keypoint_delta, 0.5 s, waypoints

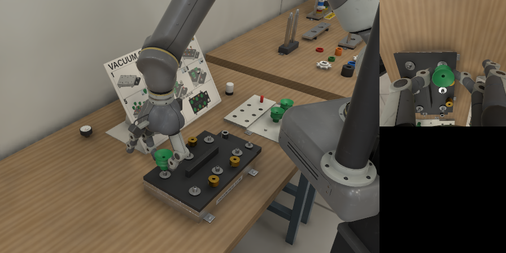R -65 596 733, 0 100 0, -74 0 67, 37, tips 0 -30 175, 30 100 175, 0 30 177, -30 100 175. Base. Camera 1510, 0 56 83, 100 0 0

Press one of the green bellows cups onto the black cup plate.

R501510498489499510512499489t500539481i500500500m500443466r500495502 B500500500
